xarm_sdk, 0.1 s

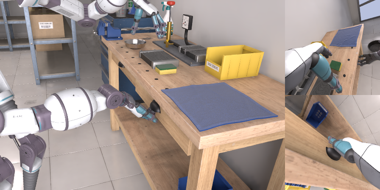R 661 341 801, 48 86 17, -7 23 -97, 0, tips 83 118 99, 34 102 132, 7 107 140. L 547 475 1074, 0 0 -100, -100 0 0, 119, tips 21 14 152, 30 -130 154, 6 -130 154. Camera 1034 -640 1324, -37 82 -43, 91 42 3
right.set_servo_cartesian([661.0, 340.5, 801.1, -80.3, 9.8, -27.6])
right.set_gripper_position(0)
right.move_thumb(83.0, 118.2, 98.7)
right.move_index(33.7, 102.4, 131.8)
right.move_middle(7.3, 107.4, 139.9)
left.set_servo_cartesian([547.1, 474.7, 1074.0, 179.9, -0.1, -90.0])
left.set_gripper_position(850)
left.move_thumb(21.3, 13.5, 151.9)
left.move_index(29.9, -129.6, 153.6)
left.move_middle(5.8, -130.1, 154.5)

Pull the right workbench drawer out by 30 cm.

right.set_servo_cartesian([620.9, 299.2, 800.9, -81.0, 10.1, -27.6])
right.move_thumb(83.0, 118.1, 98.8)
right.move_index(33.0, 99.9, 129.1)
right.move_middle(6.3, 103.4, 135.9)
left.set_servo_cartesian([545.3, 472.8, 1076.0, 180.0, 0.0, -90.0])
